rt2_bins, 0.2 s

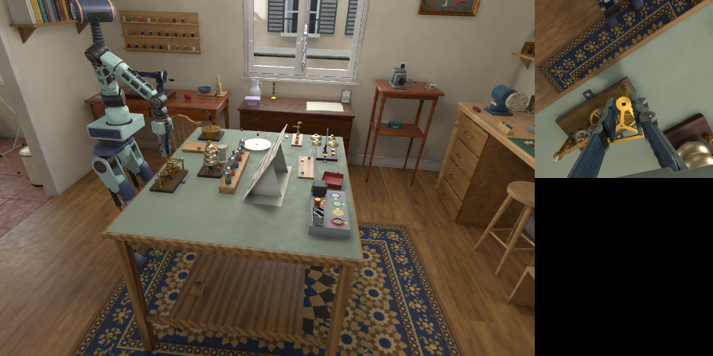R 418 -226 127, -1 0 -100, 26 96 -1, 23. Base. Camera 1183 -1716 890, -12 86 -50, 99 15 2

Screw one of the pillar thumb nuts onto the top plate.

0 128 128 124 128 128 128 255 128 128 128
